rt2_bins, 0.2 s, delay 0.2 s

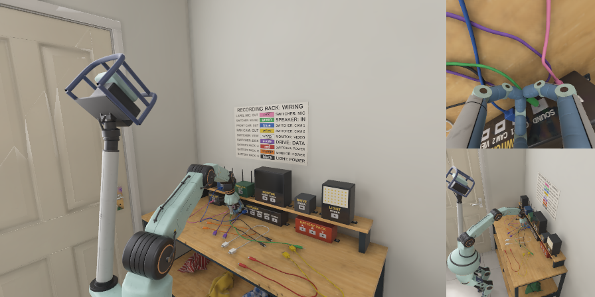R 659 248 20, 26 0 -97, 90 37 24, 0, tips 0 -4 132, 10 6 132, -7 4 132. Base. Camera -331 -605 628, 72 68 -15, 68 -73 -5

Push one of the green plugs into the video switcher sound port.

0 130 128 129 128 109 128 252 128 128 128 128 128 128 128 128 128 128 128 128
